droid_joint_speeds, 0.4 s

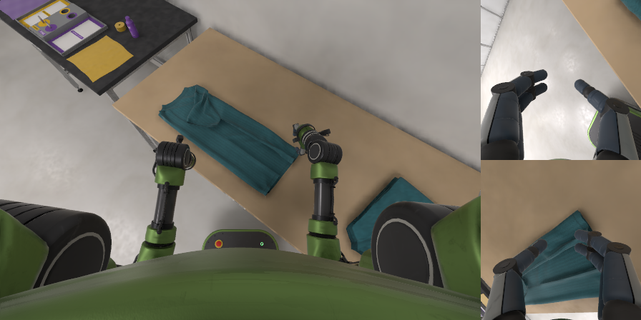R joints 6 -14 117 23 -46 146, 512 -232 121, 37 -1 -93, -88 -31 -35, 42, tips 0 -30 146, 12 29 146, -12 29 146. L joints -8 -17 127 -2 -92 98, 406 271 141, 23 64 -74, 20 -77 -60, 42, tips 0 30 145, 12 -29 146, -12 -29 147. Torso joints 697. Base. Head 0 66. Camera 91 0 880, 41 0 -91, 0 -100 0

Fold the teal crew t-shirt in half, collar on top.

[0.02, 0.07, -0.06, 0.05, -0.17, -0.10, 0.67, 0.000, 0.000, 0.000, 0.000, 0.000, 0.000, 0.000, 0.000, 0.000, -0.22, 0.10, -0.14, -0.17, -0.06, -0.70, 0.67, 0.000, 0.000, 0.000, 0.000, 0.000, 0.000, 0.000, 0.000, 0.000, 0.000, 0.000, 0.000, 0.000, 0.00, 0.00]
